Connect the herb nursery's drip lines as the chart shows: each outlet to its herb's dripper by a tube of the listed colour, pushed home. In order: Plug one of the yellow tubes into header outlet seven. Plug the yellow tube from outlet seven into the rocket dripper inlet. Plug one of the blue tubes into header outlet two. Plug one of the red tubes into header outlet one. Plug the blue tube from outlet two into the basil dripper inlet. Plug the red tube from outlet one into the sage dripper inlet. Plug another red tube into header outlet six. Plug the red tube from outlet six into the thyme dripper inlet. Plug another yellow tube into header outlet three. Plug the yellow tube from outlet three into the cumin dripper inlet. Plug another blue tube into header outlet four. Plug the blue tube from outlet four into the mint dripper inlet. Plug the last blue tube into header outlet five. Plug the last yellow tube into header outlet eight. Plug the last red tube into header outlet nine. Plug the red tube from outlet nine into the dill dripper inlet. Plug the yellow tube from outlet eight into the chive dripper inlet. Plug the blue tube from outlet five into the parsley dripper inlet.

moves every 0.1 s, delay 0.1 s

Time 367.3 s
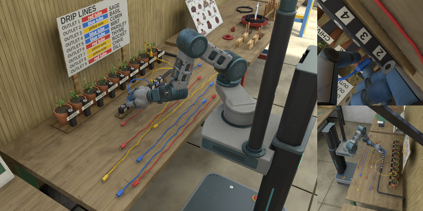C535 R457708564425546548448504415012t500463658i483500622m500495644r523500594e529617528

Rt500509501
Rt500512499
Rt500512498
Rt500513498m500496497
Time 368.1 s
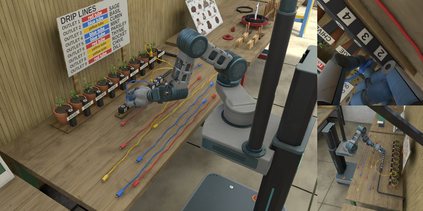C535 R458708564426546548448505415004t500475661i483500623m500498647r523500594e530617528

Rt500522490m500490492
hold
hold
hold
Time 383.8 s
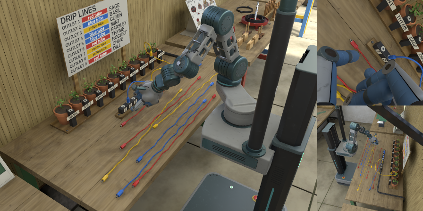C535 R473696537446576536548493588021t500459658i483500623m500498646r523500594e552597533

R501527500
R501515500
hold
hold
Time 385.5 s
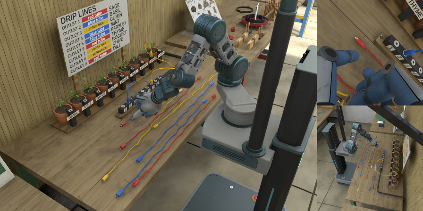C535 R471709537446577535554499584017t500459658i483500622m500495645r523500594e546603529

R471513517
R470516517
R474518515
R485518508
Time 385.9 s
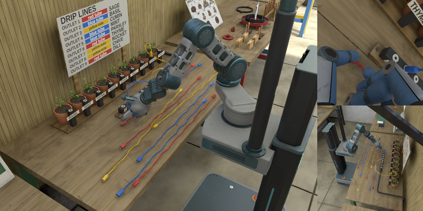C535 R459715544447577535554500584017t500459658i483500622m500495645r523500594e536608531

R497517501
R507511495
R514505491
R518501489
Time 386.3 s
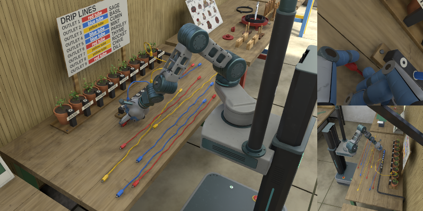C535 R458721544446577534554500584017t500459658i483500622m500495645r523500594e531612530

R518500489
R517500489
R517499489
R515496490
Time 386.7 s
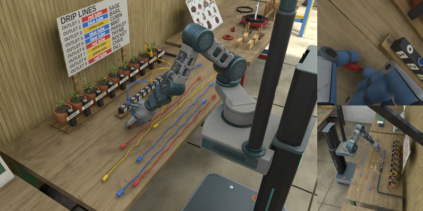C535 R466721539446577534554500584017t500459658i483500622m500495645r523500594e535611527

R512491492
R507485496500500500500
R501482499
R499488501
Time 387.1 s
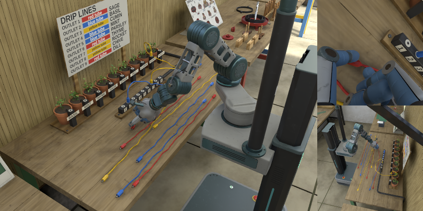C535 R470716537446577534554501584017t500459658i483500622m500495645r523500594e540608526

R499496501
hold
hold
hold
R500501509499500498500
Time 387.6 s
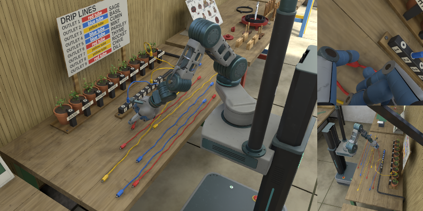C535 R470714537446577534554500584017t500459658i483500622m500495645r523500594e541606527

R500502519498500496500
R501503530496500494500
R501504532495500493500
R501509526496500494500
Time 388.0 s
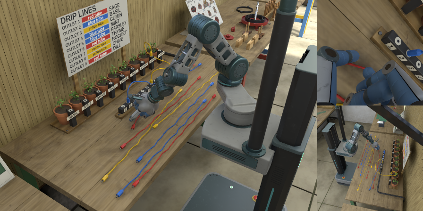C535 R470715546451581531554500584017t500459658i483500622m500495645r523500594e541605533

R501514515498500496500e495507510
R505514504499500498500
R511510496
R515505491
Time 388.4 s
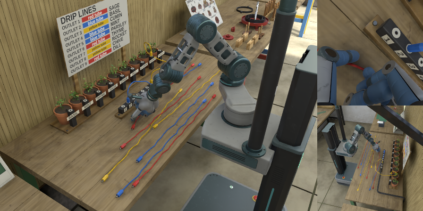C535 R472721551456585529554500584017t500459658i483500622m500495645r523500594e539606538

R517502489
R519501488
R517498489t500499500
R507484492500498499500
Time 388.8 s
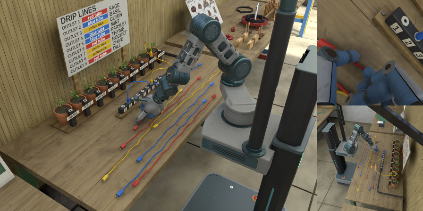C535 R479721546455585528554501584017t500459657i483500622m500495645r523500594e542605536

R495470496499494499500
R482470495496485499500
R473479491493477499500
R471487490491473499500
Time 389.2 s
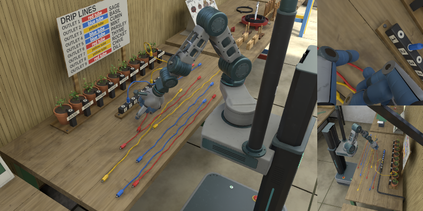C535 R475711543452586518541503591018t500458657i483500622m500495645r523500594e549599540

R475492490491472499500
R480495492491472500500t500501500
R485498493490471500500
R490499496490471500500
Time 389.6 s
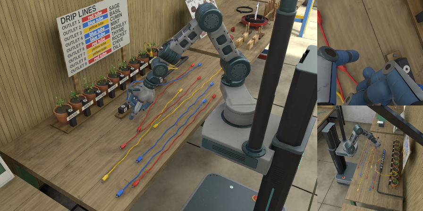C535 R466708538453587489502514599017t500459657i483500622m500495645r523500594e547599550

R494500498490472500500
R498500500491472499500
R502501503491471499500
R507502507490471499500e481525531
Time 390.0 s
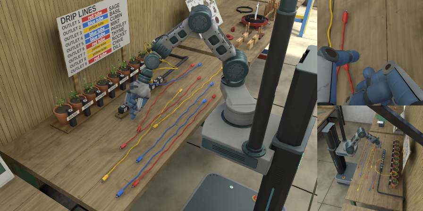C535 R464708537464585461463526589017t500459657i483500622m500495645r523500594e540604561

R512503511490471499500e481529532
R516503515491472499500
R518505517491473499500
R514511514493480499500
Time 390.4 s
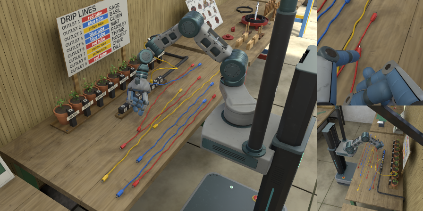C535 R470708541486579440432536564017t500459657i483500622m500495645r523500594e533614573

R509516509495487499500
R505512503
hold
hold
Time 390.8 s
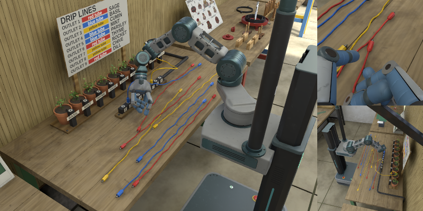C535 R473713544497575434423540549017t500459657i483500622m500495645r523500594e526623580

hold
hold
R497503493500495500500
R494506485500491500500
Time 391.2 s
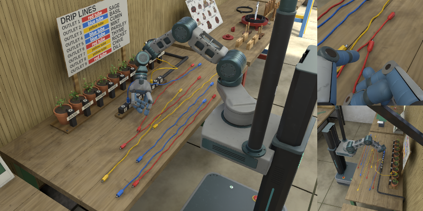C535 R474713544497575434423541549017t500459657i483500622m500495645r523500594e526623580

R490510477500487499500
R489511473501484500500
R489512471501482500500
R490513473500483500500
